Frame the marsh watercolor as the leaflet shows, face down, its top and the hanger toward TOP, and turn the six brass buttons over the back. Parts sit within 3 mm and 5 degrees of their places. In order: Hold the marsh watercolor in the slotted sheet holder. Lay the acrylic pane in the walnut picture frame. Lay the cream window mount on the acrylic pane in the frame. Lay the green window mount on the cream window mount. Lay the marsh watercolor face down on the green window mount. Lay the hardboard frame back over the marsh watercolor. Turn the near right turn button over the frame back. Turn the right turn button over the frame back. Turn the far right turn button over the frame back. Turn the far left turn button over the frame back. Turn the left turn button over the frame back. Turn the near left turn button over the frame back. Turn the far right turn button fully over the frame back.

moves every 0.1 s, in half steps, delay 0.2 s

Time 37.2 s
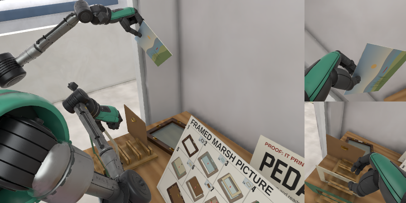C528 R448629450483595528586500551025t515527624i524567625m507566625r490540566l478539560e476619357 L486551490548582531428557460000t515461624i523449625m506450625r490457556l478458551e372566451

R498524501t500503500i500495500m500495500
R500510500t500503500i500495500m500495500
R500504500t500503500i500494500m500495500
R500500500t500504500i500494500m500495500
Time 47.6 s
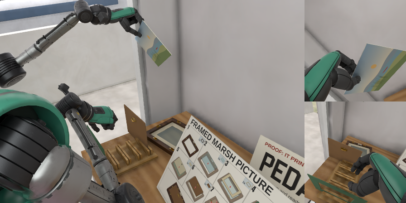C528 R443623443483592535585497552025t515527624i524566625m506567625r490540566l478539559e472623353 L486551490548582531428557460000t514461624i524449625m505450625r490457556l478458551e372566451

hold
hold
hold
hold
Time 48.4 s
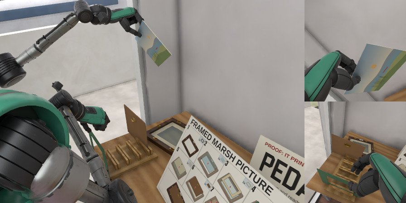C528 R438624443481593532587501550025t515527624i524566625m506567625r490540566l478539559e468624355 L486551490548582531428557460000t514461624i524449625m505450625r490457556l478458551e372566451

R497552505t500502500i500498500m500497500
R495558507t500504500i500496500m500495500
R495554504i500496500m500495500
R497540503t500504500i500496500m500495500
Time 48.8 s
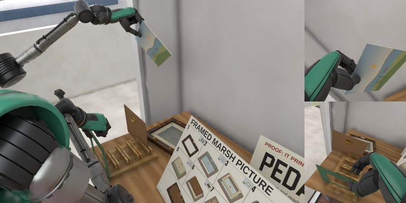C528 R438633444480593532586501551023t515528624i524565625m506565625r490540566l478539559e468625352 L486551490548582531428557460000t514461624i524449625m505450625r490457556l478458551e372566451

R498524501i500496500m500495500
R498510501t500503500i500496500m500495500e506498498 Lt501486495i498507498m501509495
Rt500503500i500496500m500495500
Rt500503500i500495500m500495500
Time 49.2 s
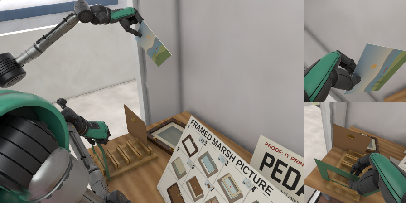C528 R437640445480593532586501551013t515532624i524560625m506559625r490540566l478539559e467627349 L486551490548582531428557460000t514461624i524449625m505450625r490457556l478458551e372566451

Rt500503500i500495500m500495500
Rt500503500i500495500m500495500
Rt500504500i500495500m500497500
hold
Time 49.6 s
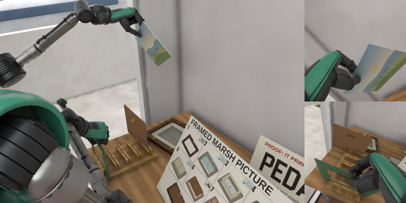C528 R437640445480593532586501551004t515535624i524555625m506553625r490540566l478539559e468626349 L486551490548582531428557460000t515462624i524449625m508450625r490457556l478458551e372566451

R500494500t500503499i499499499m500497498
R500484500t501509497i498497498m499494497r500500498l501501498
R500462500502500499500t501515494i498494497m499492495r500500497
R500436500t501515494r500500497l501501497
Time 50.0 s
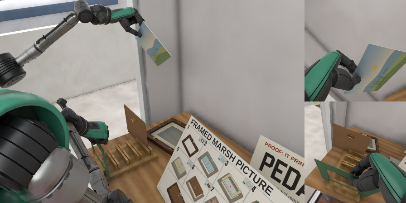C528 R437639445480593532586501551000t515537624i524551625m506551625r490540566l478539559e468626349 L486551490548582531428557460000t515462624i524449625m508450625r490457556l478458551e372566451

R510414505504496499500t501515494i499493497m499491495r500500497
R526404512509492495500m499491496r500500497l500500498e523478533
R545398519516486491500t501514495i498493497r500500497l500500498e541472523
R562398523521482487500m500492496r500500497l500500498e552470511 Lt501485494
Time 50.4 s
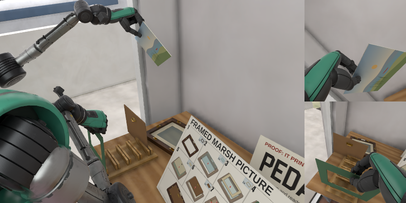C528 R438628445481592533586499552000t515539623i524551625m506550625r490540563l479540556e468625353 L486551490548582531428557460000t515462624i524449625m508450625r490457556l478458551e372566451

R573400527525478484500e558468497
R580402532530476482500r500501497l500501498e563468488
R565426526525482486500
R533468514
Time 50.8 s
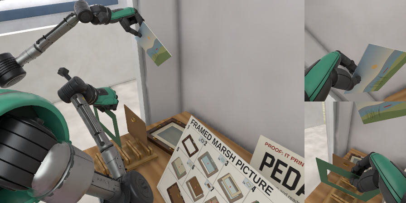C528 R449608450484589543578485560000t515538624i523551625m506550625r490540559l479540554e478619356 L486551490548582531428557460000t515462624i524449625m508450625r490457556l478458551e372566451

R533490517508496493500r500501499l500501498
R570486535514494485500
R608484555520492477500
R624502565520496475500r500501499e538478470
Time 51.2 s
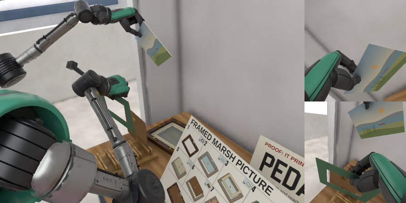C528 R461598455487584553570471565000t515538624i523551625m506550625r490542557l478541551e484615354 L486551490548582531428557460000t515462624i524449625m508450625r490457556l478458551e372566451

R624532568516502476500e524484479
R615556567512508477500e508494493
R606574565507514478500e492504509
R597584564504518480500e481510524
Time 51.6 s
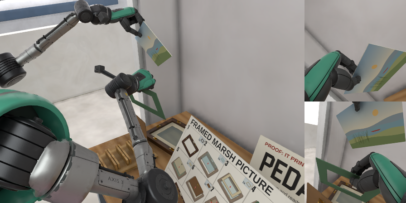C528 R485600469499578562563452561000t515538624i523551625m506550625r490542556l478542551e491611349 L486551490548582531428557460000t515462624i524449625m508450625r490457556l478458551e372566451

R588592559503518482500e472512532
R574594553503516485500e466512537
R559592541502514487500e465510536 Lt502485494i498506497m497510494
R542588530501512492500
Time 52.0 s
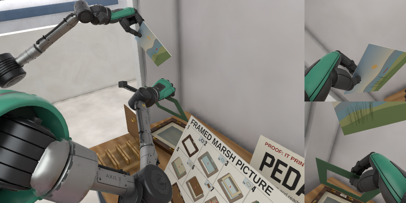C528 R503614480514576563562444554000t515538624i523551625m506550625r490543556l478542551e489612354 L486551490548582531428557460000t515462624i524449625m508450625r490457556l478458551e372566451

R523574517500508494500
R508552506 Lm502507496
R501530502
hold
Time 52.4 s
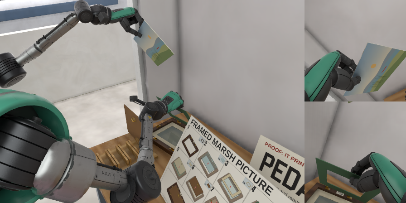C528 R514633487524575562563439549000t515538624i523551625m506550625r490543556l478542551e482614360 L486551490548582531428557460000t515462624i524449625m503451624r490457556l478458551e372566451

hold
R499500498 Lt501485495m499509495
hold
Rt500515495i499494498
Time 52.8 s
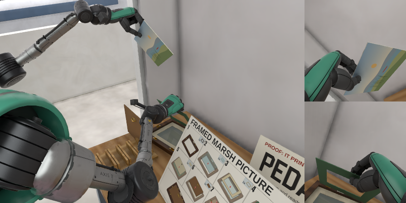C528 R514635488525574562563439548000t515538624i523551625m506550625r490543556l478542551e481615360 L486551490548582531428557460000t516461624i525449625m507450624r490457556l478458551e372566451

hold
R501502502499498498500
R505504503497496497500
R508510506497496497500
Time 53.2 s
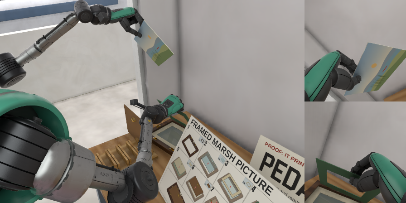C528 R514635487525574562563439548000t515539624i524551625m506550625r490543556l478542551e481615360 L486551490548582531428557460000t516462624i525449625m508450624r490457556l478458551e372566451

R509518508497494497500
R508520506497494497500
R505516503
R501512502
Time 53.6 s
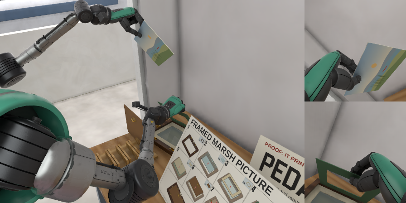C528 R516638489524575561559439552000t515539624i524551625m506550625r490543556l478542551e481614361 L486551490548582531428557460000t516462624i525449625m508450624r490457556l478458551e372566451

R500508503
R497506505
R493500511
R495502510
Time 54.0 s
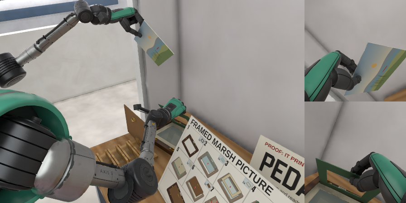C528 R516641490524575561559438553000t515539624i524551625m506550625r490543556l478542551e481614362 L486551490548582531428557460000t516462624i525449625m508450624r490457556l478458551e372566451

R501502504503498503500
R509506495505496506500
R515512490508494506500
R507518486505492503500
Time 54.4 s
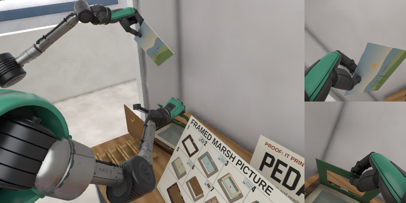C528 R515641491522575562559439553000t515539624i524551625m506550625r490543556l478542551e479613364 L486551491548582531428557460000t516462624i525449625m508450624r490457556l478458551e372566451

R493524482502490496500
R482526482499490493500
R480528480498490491500
R484520485498492494500
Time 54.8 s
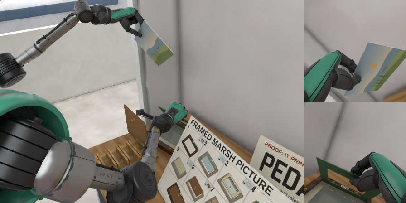C528 R516645488519573565556437554000t515538624i524551625m506550625r490543556l478542551e480615361 L486551490548582531428557460000t516462624i525449625m508450624r490457556l478458551e372566451

hold
R499502498
Li498505498m497509495
hold
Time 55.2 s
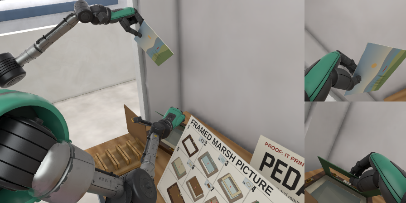C528 R513648486518573565552436557000t515538624i524551625m506550625r490543556l478542551e480617357 L486551490548582531428557460000t516462624i525449625m508450624r490457556l478458551e372566451

R497500500
R496504498500498497500 Li498507498m499508496
R492512494502498493500
R487522488504496489500e478518490
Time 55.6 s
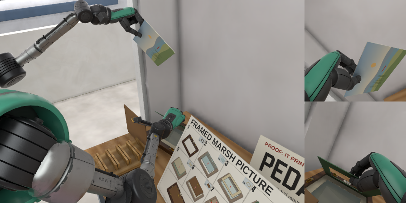C528 R513649486518573565552436557000t515538624i524551625m506550625r490543556l478542551e480617357 L486551490548582531428557460000t516461624i524448625m506450624r490457556l478458551e372566451

R481532484504494486500e468524488
R481536484503494485500e465524490
R481538487500494487500t500512495i498496498m500495497e468520493
R484536490494494490500t500504498i499499499m500498499
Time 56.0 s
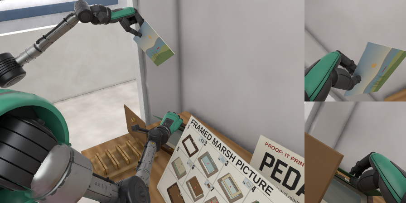C528 R511653483522570568544431557000t515538624i524551625m506549625r490543556l478542551e476620355 L486551490548582531428557460000t516461624i524448626m506450625r490457556l478458551e372566451

R486534493488494492500t500501500i500501500m500501500
R489530496483494496500t500501500i501502500m500501500
R492528499480494498500t500501500i501502500m500502500
R492526499480494498500t500501499i500503500m500502500
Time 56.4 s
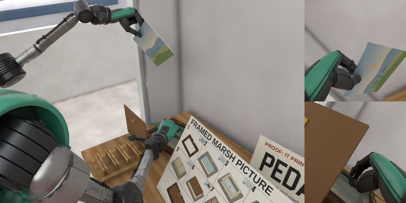C528 R508659481525571566537430561002t515535624i523551625m506551625r490543556l478542551e472623354 L486551490548582531428557460000t516461624i524448626m506450625r490457556l478458551e372566451

R490524498483496499500t499498499i501508501m500506500r500499501l500499501
R486516493489498499500t499495498i500513500m500512499r500497503l501497503
R484506487493498501500t499495499i500512500m499512499r500498506l500499504
R480498483t499496500i499506500m500508500l500499503
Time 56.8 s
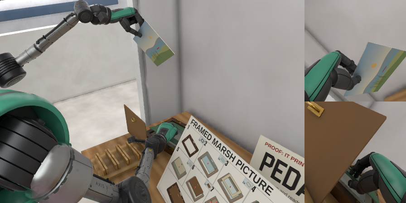C528 R506665481524578558534438570011t516530625i524556625m506556625r490542556l478542551e476620354 L486551490548582531428557460000t516461624i524448626m506450625r490457556l478458551e372566451

R482490482t500499501i500500501m500501501r500500503l500500505 L499498498
R487472488m500498501r500500502
R495454497i500498500r500500502l501500504
R498458501t500502500r500500502
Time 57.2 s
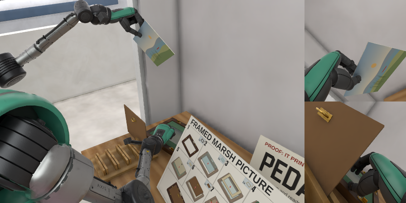C528 R502665477523580555534440573025t515526624i524566626m506566625r490540562l478539557e479620351 L486551490548582531428557460000t516461624i524448626m506450625r490457556l478458551e372566451

R500472500t500503500r500500502
R499486498r500500502
hold
Lt500485494i498507497m499507496
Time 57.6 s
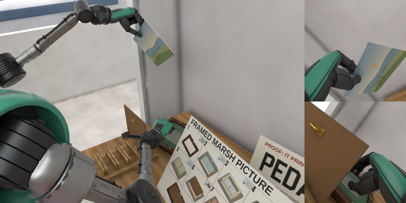C528 R501658477523580555534440573022t515528625i524564625m506565625r490540564l479539559e483619349 L486551490548582531428557460000t516461624i524448626m506450625r490457556l478458551e372566451

hold
hold
R496490495507500508500t500496500i500504500m500504500 L499500496497496500500
R492480491513500518500 L497502490494488500500
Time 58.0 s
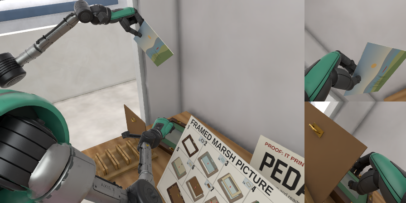C528 R501657477523580555534440573020t515529625i524564625m506565625r490540566l479539559e483618348 L486551490548582531428557460000t516461624i524448626m506450625r490457556l478458551e372566451

R489460478523498536500 L493506480489478499500
R484440466533496551500 L489510472482468500500
R485420452544494560500 L487514466476462500500
R484412445550494565500 L486514462473458499500
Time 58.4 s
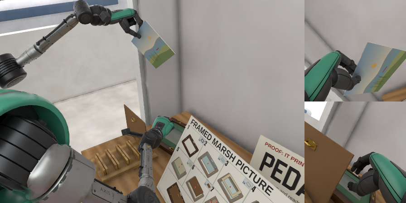C528 R499652474509576564544439566028t515525625i524568625m506569626r490540566l479539559e483619344 L484552488545584531433554449000t516461624i524448626m506450625r490457556l478458551e372566451

R486412438552492566500 L483516459473456499500
R485416434552490566500 L482518457470456499500
R486422428552488566500 L479522457467460499500
R485430421553488568500 L478524456465462496500
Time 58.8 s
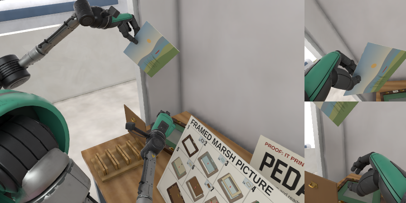C528 R494633464476547585567445549028t515525625i524568625m506569626r490540566l479539559e479624329 L481556480538589527453543423000t516461624i524448626m506450625r490457556l478458551e376567449

R482440418551484569500e430520446 L474530451461468494500e509504495
R481450416551482572500e433514452 L470534447459476493500e490502506
R478466416548478575500e441508456 L466538448458494491500e462508517
R477478417548476575500e447504456 L464542452460512487500e447530519
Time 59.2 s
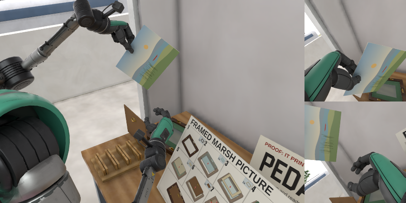C528 R491618448456499590585465541028t515525625i524568625m506569626r490540566l479539559e467628317 L477561471537592512475523406000t516461624i524448626m506450625r490457556l478458551e380568447

R476492423546476572500 L469540461469528485500e438550516
R478500432539476564500 L474534470477540483500
R483506449528480548500 L480526477484548482500
R488506468519486531500 L486522483490550482500t499486495
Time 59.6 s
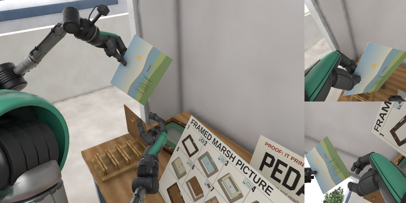C528 R486612431456450575587496548028t515525625i524568625m506569626r490540566l479539559e457629308 L471569460545588487467503406000t516461624i524448626m506450625r490457556l478458551e371574450

R494506487510494515500 L491520489496550483500
L492520494499550480500
R500500500 L492516497499546480500
R500498500500500500500 L493512498500540482500
